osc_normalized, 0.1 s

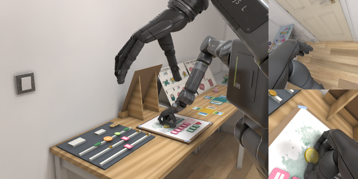R 220 -542 11, 0 0 -100, 77 -64 0, 21, tips 17 22 107, 17 71 108, 6 45 63, -10 43 56, -22 42 51. L 417 284 495, 0 0 -100, -100 0 0, 96, tips 15 12 123, 21 -106 124, 4 -106 125, -13 -107 122, -28 -104 102. Base. Camera 473 798 609, -4 -96 -27, -100 5 0

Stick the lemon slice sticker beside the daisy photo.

[-0.040, 0.031, 0.029, 0.022, 0.020, 0.000, 0.50, 0.000, -0.006, 0.001, 0.000, 0.006, 0.001, 0.000, 0.000, 0.000, 0.000, 0.000, 0.000, 0.000, 0.000, 0.000, 0.000, 0.000, 0.000, 0.000, 0.000, 0.000, -1.00, 0.000, 0.000, 0.000, 0.000, 0.000, 0.000, 0.000, 0.000, 0.000, 0.000, 0.000, 0.000, 0.000, 0.000, 0.000, 0.000, 0.000, 0.000]
